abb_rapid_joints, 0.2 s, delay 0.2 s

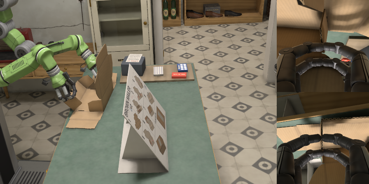R joints -14 -33 59 90 36 -113 -39, 468 -109 77, 37 7 -93, 0 100 7, 0, tips 18 -10 131, 18 6 131, -18 7 131, -18 -6 131. L joints -7 -18 45 80 28 -77 -66, 602 111 74, 66 -18 -73, 12 98 -13, 0, tips 19 6 128, 18 -5 126, -18 -5 127, -18 6 127. Torso joints 764. Base. Camera 1050 -1591 949, -15 86 -49, 99 13 -6
T_ROB_R: MoveAbsJ [-13.8,-33.4,58.7,89.5,35.8,-113.3,-38.6], vmax, fine, tool0;
T_ROB_R: g_MoveTo 0.0;
T_ROB_R: Set_thumb [18.4,-10.1,130.9];
T_ROB_R: Set_index [18.4,5.7,130.8];
T_ROB_R: Set_middle [-18.4,7.1,131.4];
T_ROB_R: Set_ring [-18.4,-6.2,130.7];
T_ROB_L: MoveAbsJ [-6.6,-17.9,45.3,80.4,28.1,-76.8,-66.2], vmax, fine, tool0;
T_ROB_L: g_MoveTo 0.0;
T_ROB_L: Set_thumb [19.0,6.0,128.0];
T_ROB_L: Set_index [18.4,-5.3,126.0];
T_ROB_L: Set_middle [-18.4,-5.5,127.5];
T_ROB_L: Set_ring [-18.4,5.6,127.1];
Set_torso [764.2];
Set_base [0.0,0.0,0.0];

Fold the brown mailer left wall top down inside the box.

T_ROB_R: MoveAbsJ [-10.3,-16.6,62.2,66.1,47.2,-126.8,-32.9], vmax, fine, tool0;
T_ROB_R: g_MoveTo 0.2;
T_ROB_R: Set_thumb [18.4,-4.9,128.1];
T_ROB_R: Set_index [18.4,-1.0,127.2];
T_ROB_R: Set_middle [-18.4,-0.2,127.0];
T_ROB_R: Set_ring [-18.4,-0.2,126.7];
T_ROB_L: MoveAbsJ [-6.7,-17.6,44.7,79.8,27.7,-76.2,-66.4], vmax, fine, tool0;
T_ROB_L: g_MoveTo 0.7;
T_ROB_L: Set_thumb [18.9,8.1,129.0];
T_ROB_L: Set_index [18.4,-8.3,129.0];
T_ROB_L: Set_middle [-18.4,-8.5,128.6];
T_ROB_L: Set_ring [-18.4,8.6,129.2];
